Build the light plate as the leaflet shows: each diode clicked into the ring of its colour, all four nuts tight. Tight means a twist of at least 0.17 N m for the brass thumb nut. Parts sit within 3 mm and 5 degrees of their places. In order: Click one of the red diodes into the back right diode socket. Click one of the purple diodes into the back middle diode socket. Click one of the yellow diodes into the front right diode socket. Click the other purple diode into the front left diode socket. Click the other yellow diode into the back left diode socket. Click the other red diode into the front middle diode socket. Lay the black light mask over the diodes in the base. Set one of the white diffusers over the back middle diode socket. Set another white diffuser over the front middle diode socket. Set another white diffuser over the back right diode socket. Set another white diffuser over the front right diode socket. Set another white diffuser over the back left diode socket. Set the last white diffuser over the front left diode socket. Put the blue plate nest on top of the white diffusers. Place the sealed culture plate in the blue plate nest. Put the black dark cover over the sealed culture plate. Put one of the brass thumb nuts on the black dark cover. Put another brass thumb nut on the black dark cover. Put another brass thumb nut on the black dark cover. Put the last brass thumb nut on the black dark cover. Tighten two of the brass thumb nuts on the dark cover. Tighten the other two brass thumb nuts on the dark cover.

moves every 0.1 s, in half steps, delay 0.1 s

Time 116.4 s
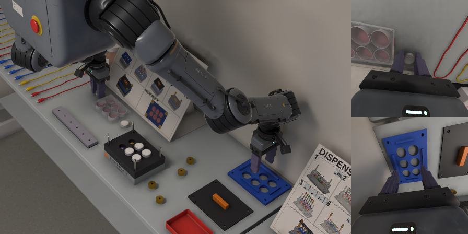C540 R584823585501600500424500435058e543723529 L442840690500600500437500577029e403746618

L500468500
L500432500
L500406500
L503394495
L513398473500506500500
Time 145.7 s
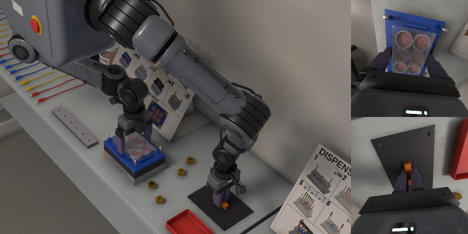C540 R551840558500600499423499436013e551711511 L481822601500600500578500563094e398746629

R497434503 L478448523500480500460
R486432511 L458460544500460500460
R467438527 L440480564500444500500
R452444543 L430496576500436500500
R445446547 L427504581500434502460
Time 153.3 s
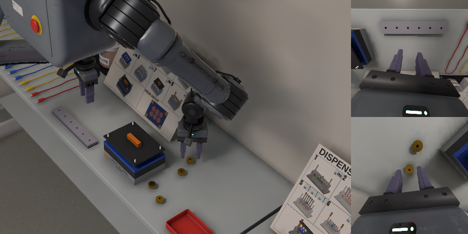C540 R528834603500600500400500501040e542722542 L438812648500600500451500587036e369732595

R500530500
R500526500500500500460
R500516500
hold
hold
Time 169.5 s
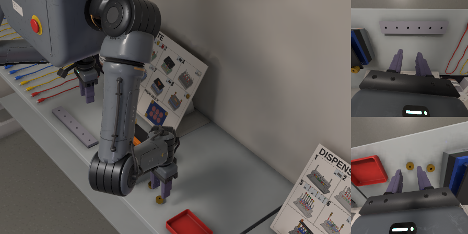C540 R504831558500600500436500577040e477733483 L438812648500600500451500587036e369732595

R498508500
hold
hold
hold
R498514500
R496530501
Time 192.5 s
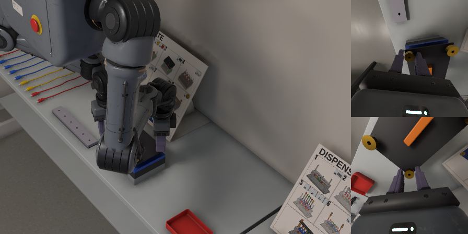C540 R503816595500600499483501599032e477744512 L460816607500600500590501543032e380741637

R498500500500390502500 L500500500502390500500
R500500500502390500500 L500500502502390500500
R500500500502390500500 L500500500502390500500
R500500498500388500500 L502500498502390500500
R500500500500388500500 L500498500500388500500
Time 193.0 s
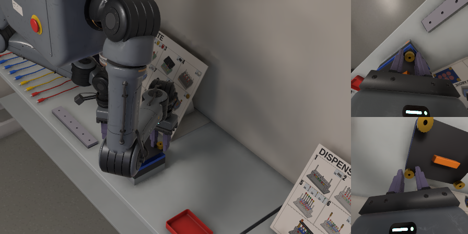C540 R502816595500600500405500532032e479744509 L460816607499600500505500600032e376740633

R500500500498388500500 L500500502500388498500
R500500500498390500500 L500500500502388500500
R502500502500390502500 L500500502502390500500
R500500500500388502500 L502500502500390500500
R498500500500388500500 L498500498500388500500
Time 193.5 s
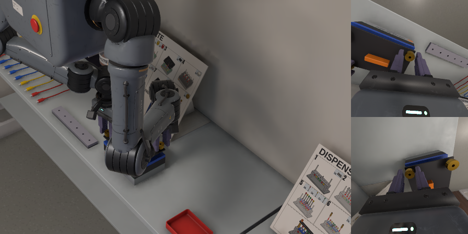C540 R503816595500600500426500432032e483744510 L460816607500600500415500552032e376741629

R500500500500390500500 L500500498502388500500
R500500502500390500500 L502500502502390500500
R500500500500388500500 L500500502500390500500
R500500500498388500500 L500500500500388500500
R500500500498398502488 L500502498500396502488e519504457
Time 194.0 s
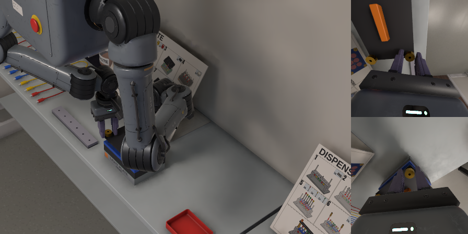C540 R502816595501600500525500403032e492745514 L460816607500600499413500450032e378742619

R500500500500436502500 L500500500502436502500
L500500502
R498502500 L498502500500498500500
hold
hold
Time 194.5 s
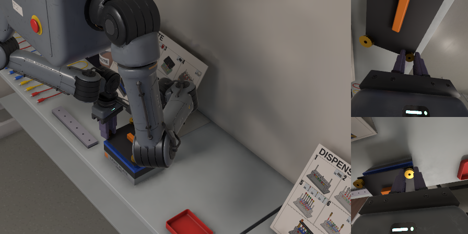C540 R502816595500600500560500420024e499744517 L460816607500600500440500420024e381742613

R500500500500500500500 L498502500500502502495
R500500500500500500495
L498502500500502500500
hold
hold
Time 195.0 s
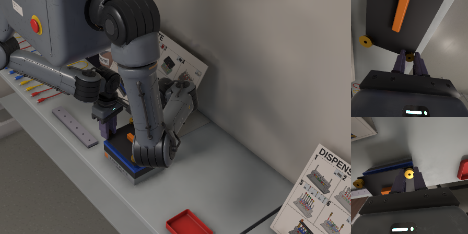C540 R502816595500600500560500420024e499744517 L460816607500600500440500420024e381742613

R500500502500548500500 L500502502500548500500
R500500502500596500500 L500502502500596500500
R498500500500612500500 L500502502500612500500
R498500500500614500500 L500502502500616500500
R500502500500612500500 L500502502500616500500
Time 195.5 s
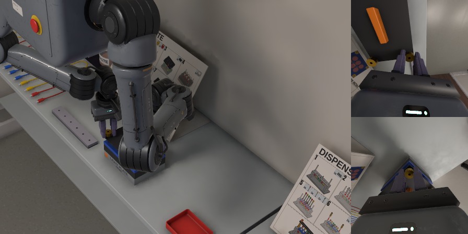C540 R502816595500600500497500400024e491745514 L460816607500600499403500475024e379742621

R500502500500612500500 L500502502500614500500
R500502500500614502500 L500502502502614500500
R500502500500614502500 L502502502502616498500
R500502500500614500500 L502502502500616500500
R500502500500614500500 L502502502500614500500
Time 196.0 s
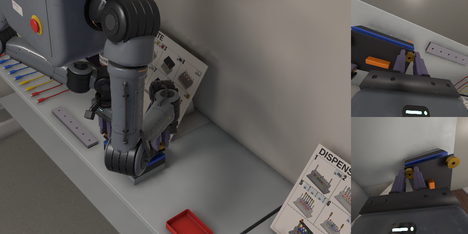C540 R502816595500600500411500455024e483744510 L460816607500600500432500573024e376741629

R500502500500614502500 L502502502500614498500
R500502500500614500500 L504502501500616498500
R500502500500614500500 L504502501500616500500
R500502500500614500500 L504502499500616500500
R498502500500612500500 L504502499500614498500
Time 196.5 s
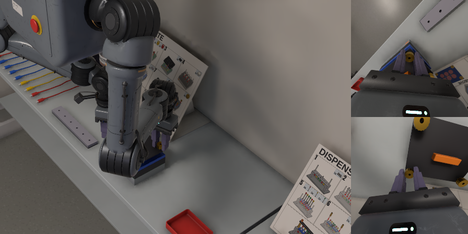C540 R502816595500600500418500557024e479744509 L459816607499600500532500595024e376740634

R498502500500612500500 L504502499500614498500
R498502500502614500500 L503502497500616500500
R498502500502614500500 L503502497500616500500
R498502500500614502500 L503502497498614500500
R498502500500614502500 L502502498498614500500
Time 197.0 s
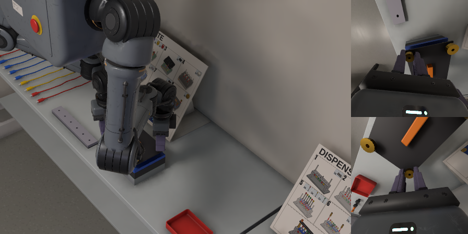C540 R502816595501600500500500600024e477744511 L460816607499600501596500528024e380741638

R498502500500612500500 L502502498498614498500
R498502500500612500500 L502502498498616498500
R500502500502614500500 L502502498500616498500
R498502500502606500514 L502502498500608500514
R498502500500566500508 L500502498500568500508
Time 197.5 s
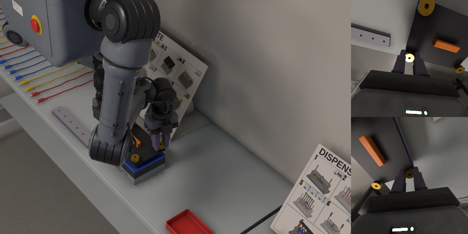C540 R502816595500600500592500539024e472745519 L460816607500600500563500422024e391742646

R498502500500516500500 L500502498500516500500
R498502500500456500500 L500502498500458500500
R500502500500410500500 L500502498500412498500
R500500500500390500500 L500500500500392498500
R500498502500388502500 L500498502500388500500
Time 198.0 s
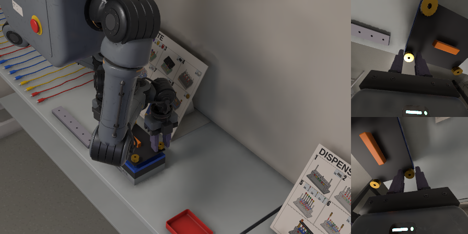C540 R502816594500600499579500561032e472745519 L460816607500600500581500441032e391742646

R500498500500388502500 L500498500500388500500
R500500500502388500500 L500500500502388500500
R500500500502388500500 L498500500502388500500
R500500500500390502500 L500500500500390498500
R500500500500390502500 L500500500500390500500
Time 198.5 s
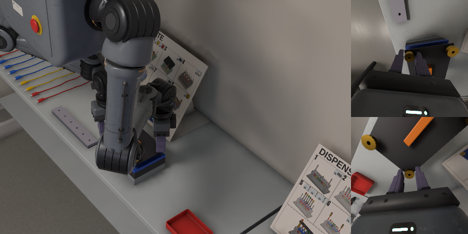C540 R502816595501600500493500600032e477744512 L460816607499600500594501534032e380741637

R500500500500388500500 L500500502502390500500
R500500500500388500500 L502500500502390500500
R500500502500390500500 L500500500502388500500
R498500500500390502500 L500500500500388500500
R500500500500388502500 L500500500500390500500
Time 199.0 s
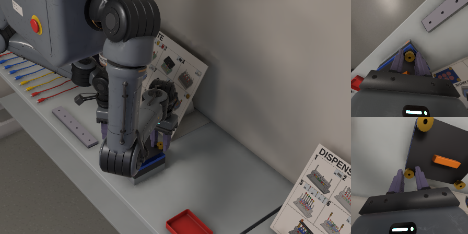C540 R502816595500600500405500533032e479744509 L460816607499600500505500600032e376741633

R500500500500388500500 L500500500502388500500
R500500500500388500500 L500500502502388500500
R500500500500388500500 L502500502502388500500
R500500500500388500500 L500500500500388500500
R502500500500390500500 L500500500500390500500
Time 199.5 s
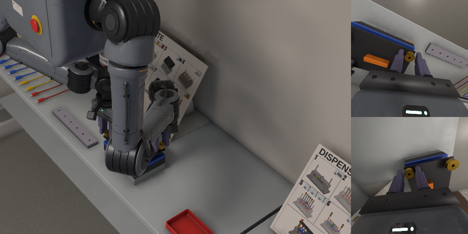C540 R502816595500600500427500432032e483744510 L460816607500600500414500552032e376741629

R500500500500390502500 L498500500502390500500
R498502500500388502500 L500500500502390500500
R498500502500388500500 L500500500500390500500
R500500500500390500500 L502500500500388500500
R502500500498398500488 L500500500502396502488
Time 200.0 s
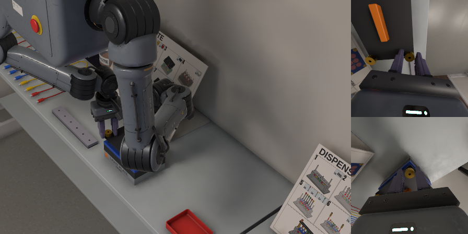C540 R502816595500600501525500403032e492745514 L460816607500600499413500450032e378742618

R502500500498436500500 L500500500502436502500e515502476
hold
R496502499500498502500
hold
hold
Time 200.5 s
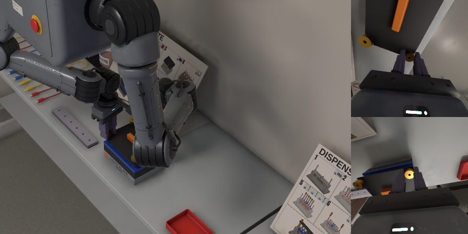C540 R503816595500600500560500420024e499744517 L460816607500600500439500420024e381742612

R498502500500502500494
L500500500500500500494
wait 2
R498502500500548500500 L500500500500548500500
R498502500500596500500 L502502500498596500500
R498502500500612500500 L500502500498612500500
R498502500500614502500 L500500500500612500500
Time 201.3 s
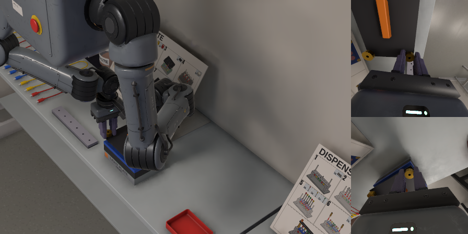C540 R503816595501600500519500402024e494745515 L460816607499600500410499456024e380742617

R498502500500616502500 L500500500500612498500
R498502500500616502500 L500500502500614498500
R498502500500614500500 L502500502500614500500
R498502500500614500500 L502500502500612500500
R498502502500616502500 L502500502500612500500
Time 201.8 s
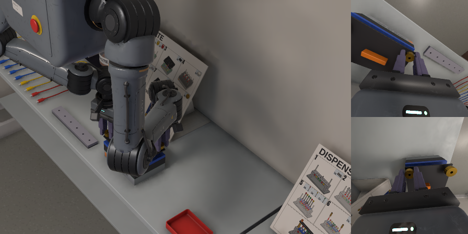C540 R503816595501600499423500436024e484744511 L460816607499600500419500558024e376741627

R498502502502616502500 L502500502500612498500
R498502502502614500500 L502500500500612498500
R498502502500614500500 L502500500500612498500
R498502502500616500500 L502500500500612500500
R500502502502616500500 L502500500500612500500
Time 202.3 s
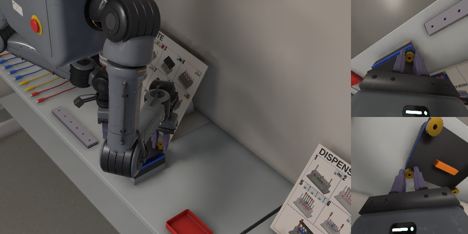C540 R502816595500600499407501538024e480744509 L460816607500600500512500599024e375740633

R500502502502614500500 L502500500500612500500
R500502502502614502500 L502500500500612498500
R500502502500616502500 L502500500498610498500
R500502502500616500500 L502502500500612500500
R500502500500614500500 L502502500500612500500
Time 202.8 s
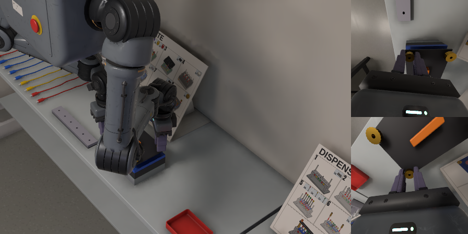C540 R502816595500600499489500599024e476744511 L460816607500600500593500537024e379741637

R500502500500614500500 L502502498500612500500
R500502500500616500500 L502502498500610500500e544504536
R500502500500616500500 L502502498500610500500
R500502500500616500500 L502502498500612500500
R500502500502606500514 L502502500500604500514
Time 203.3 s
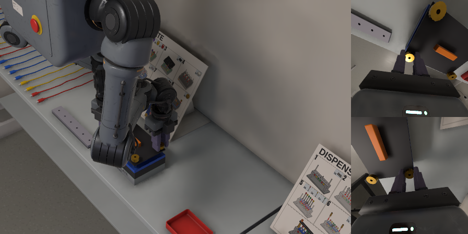C540 R502816595500600499582500557024e473745518 L460816607500600500577501436024e389742644

R500502500502568500508 L500502500498564500508
R500502500500518500500 L500502500498514500500
R500502500500458500500 L502502500500456498500
R498500500500412500500 L502500498502408498500
R500498498500392500500 L500500498500388500500
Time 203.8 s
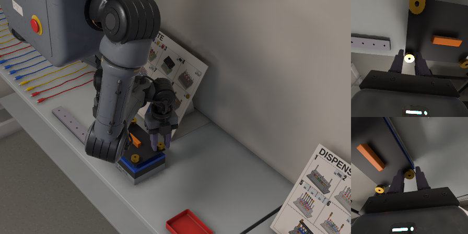C540 R502817595500600500590500544032e469745522 L460817607500600500566500425032e394741650

R500498498500388500500 L500500498500386500500
R500500500500388502500 L500500502502388500500
R500500500500390502500 L500498502502388500500
R500500500502390500500 L500498500500388500500
R500500500502388500500 L500500500500390500500
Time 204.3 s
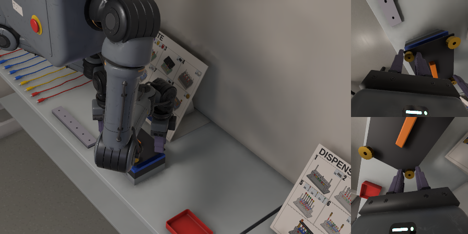C540 R502816595500600500505500600032e476744513 L460816607499600500597501523032e382742639

R500500500500388502500 L500500500502390500500
R500500502500390502500 L500500500502390500500
R500500500500390500500 L500500500502390500500
R500500498500388500500 L500500500502388500500
R500500500500388500500 L502500500502388498500
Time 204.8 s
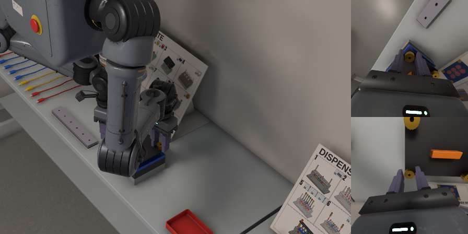C540 R502816595500600500414500552032e478744509 L460816607499600500526500596032e377741634

R500500502500390500500 L500500500500388498500
R500500500500390500500 L500500500500390500500
R500500500500388500500 L500500500500390500500
R500500500500388500500 L500500502502388500500
R498500502500388502500 L500500500502388500500
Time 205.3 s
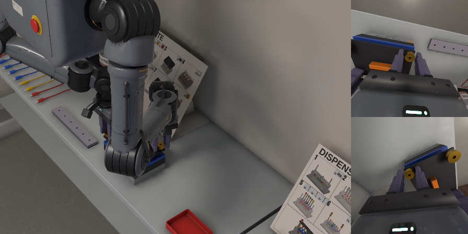C540 R502816595501600500414501449032e483744509 L460816607500600499428500569032e375741629

R500500500498390502500 L502500500500390500500
R500500500500390500500 L500500500500390500500
R500500500500388500500 L498500500502388502500
R502500500500388500500 L500500500502390502500
R500500502500390500500 L502500502502390500500
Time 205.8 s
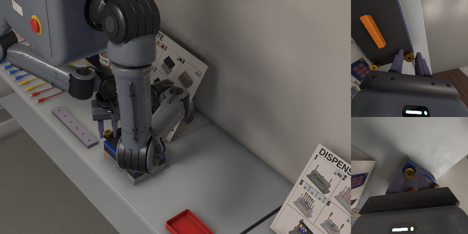C540 R502816595500600500504500400032e490745513 L460816607500600500405500469032e378742622

R500502500498398500488 L500502500500396500488
R500502498498436502500 L498502498500436500500
hold
R496500501500498500500 L500500502502498502500
hold
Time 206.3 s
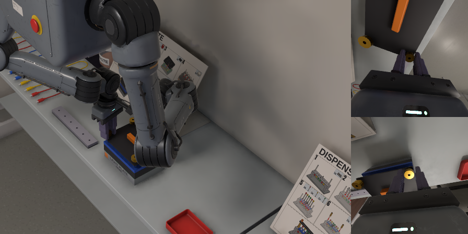C540 R502816595500600500560500420031e500744517 L460816607500600500439500420025e381741610

hold
L500500500500502498494
R500500500500500500494
L500500500500500500500
hold
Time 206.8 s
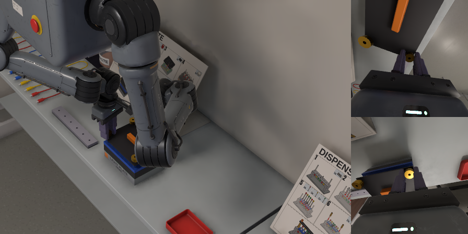C540 R502816595500600500560500420024e500744517 L460816607500600500439500421024e381742610

hold
R500500502500548500500 L500500500500548500500
R500500502500596500500 L500500502500596500500
R500500502500612500500 L500500502500612500500
R500500500500614500500 L500500502500612500500
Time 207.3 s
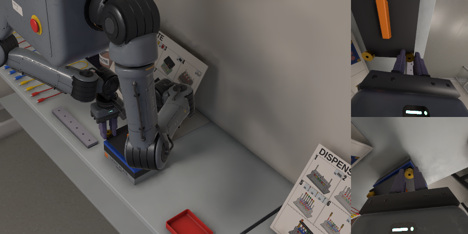C540 R502816595500600500518500402024e495745515 L460816607500600500410500456024e380742616

R500500500500614500500 L500500502500614500500
R500500500500612502500 L500500502500614500500
R500500500500612502500 L500500502500614500500
R500500500500612500500 L502500502500614500500
R500500500500614500500 L502500502500612500500
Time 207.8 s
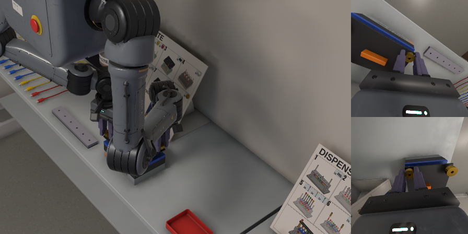C540 R502816595500600500430500429024e484744511 L460816607500600499413500549024e376741627

R500498500500612500500 L502500502500612500500
R500498500500612500500 L504500501500614498500
R500498500500612500500 L504500501500614498500
R500498500500612500500 L504500501500612498500
R500498500500614500500 L504500499500614498500
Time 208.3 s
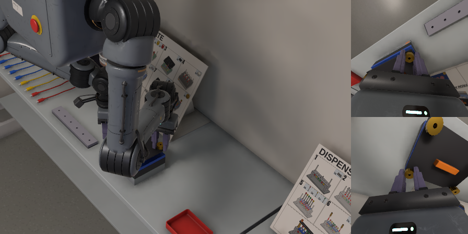C540 R502817595500600500407500538024e479744509 L459816607499600500511500599024e375740632

R498498500500614500500 L504500499500614498500
R498498500500612500500 L504500499500614498500
R498498500500612500500 L504498499500614498500
R498498500500614500500 L503498497500612500500
R498498500500614500500 L503498497500614500500
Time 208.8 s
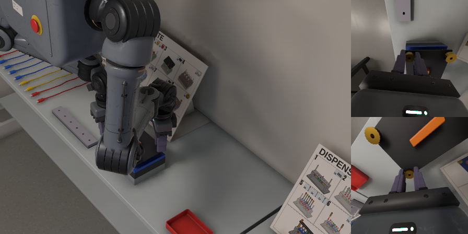C540 R502817595500600500489500599024e477744511 L460817607500600500593500537024e379741637

R498498500502612500500 L503498497498614498500
R500498500502612500500 L502498498498612498500e544504536
R500498500500614500500 L502498498500614500500
R500498500500614500500 L502500498500614500500
R500498500500604500514 L502500498500606500514
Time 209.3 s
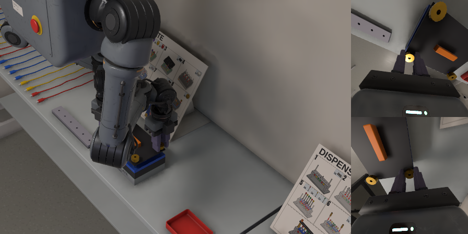C540 R502817595500600500576500565024e472745518 L460816607499600500584500445024e390742645

R498498500500564500508 L500500500500566500508
R498498500500514500500 L500500500500516498500
R498498502500456500500 L500498500500456498500
R500498502500410500500 L502498498500410500500
R502500498500390500500 L501500496500390500500
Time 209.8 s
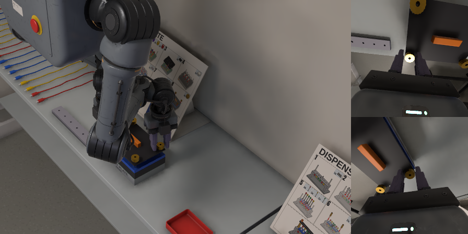C540 R502816595500600500590500544032e470745522 L460816607500600500567500425032e395741651

R500500498500388502500 L500500500500388500500
R498500502500388502500 L498500502500388500500
R500500502502388500500 L500500500500388500500
R502500498502388500500 L500500500502388500500
R500500500500390502500 L500500500502390500500
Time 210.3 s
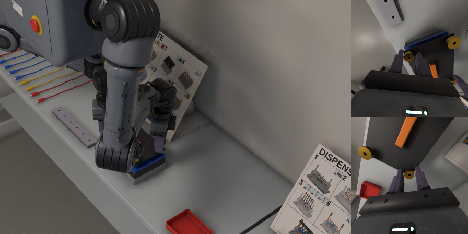C540 R502816595500600500504500600032e476745513 L460817607499600499597501524032e383742638

R500500500500390502500 L500498500502390500500
R500500500500388500500 L500498502502390500500
R500500498500388500500 L500500500500390498500
R500500502500388500500 L500500500502388498500
R498500502500390502500 L500500500502388500500
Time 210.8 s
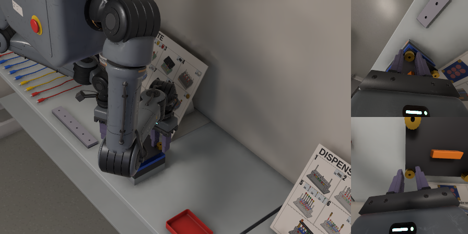C540 R503816595500600500414500552032e479744509 L460816607500600500526501596032e376741634

R500500500500390502500 L500500502500390500500
R500500500500388500500 L500500500500390500500
R500500500500388500500 L500500500500388500500
R502498500500390500500 L502500502502388500500
R500500500500388500500 L500500500502388500500
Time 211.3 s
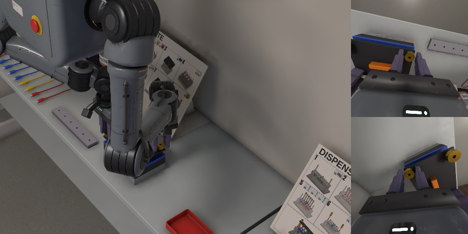C540 R502816595500600500414500450032e482744510 L460816607500600499428500569032e375741629

R500500500500388500500 L500500500500390500500
R500500500500390502500 L500500500500390500500
R500500500500390502500 L500500500502388502500
R500500502500388500500 L500500500502388502500
R500500502500388500500 L502500500500390500500
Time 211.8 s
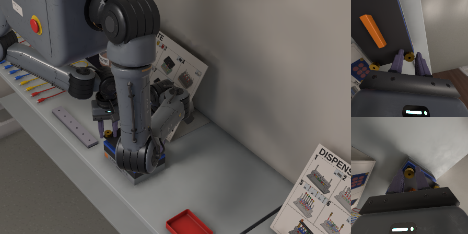C540 R502816595500600501503501400032e489745513 L460816607500600500405500469032e378742622

R500500498498396500468 L500500500500398500468
R500500498498436500500 L498500500502436500500
L500502502502478500500
R496502501 L498502500
hold
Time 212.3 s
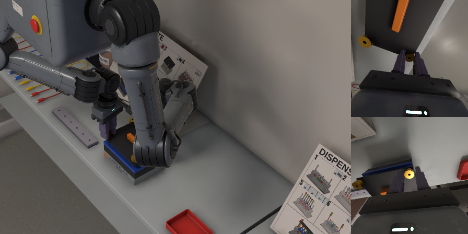C540 R503816595500600500560500420032e500744517 L460816607500600500440500420024e381742611

R500500500500500500500
hold
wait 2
R500500502500548500500 L500502502500548500500
R500500502500594500500 L500502502500594500500
R500500502500608500500 L500502502500608500500
